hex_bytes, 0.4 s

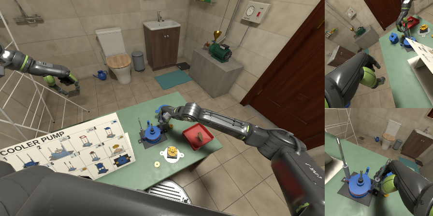R -4 529 346, -33 94 -9, -42 -6 91, 7, tips 15 33 124, 24 55 126, 6 54 125, -10 43 56, -22 42 51. L -399 325 371, 0 100 0, -82 1 -57, 17, tips 15 -24 124, 15 -70 125, 7 -43 74, -10 -41 67, -21 -39 60. Base. Head 11 50. Camera 662, 0 77 64, 100 0 0

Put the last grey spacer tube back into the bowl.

8068007F281B803808EEB7E373083681F87C82B80184881C800800800800800800800800800800800800D20800800800800800800800800800800800800800800800800800800800800
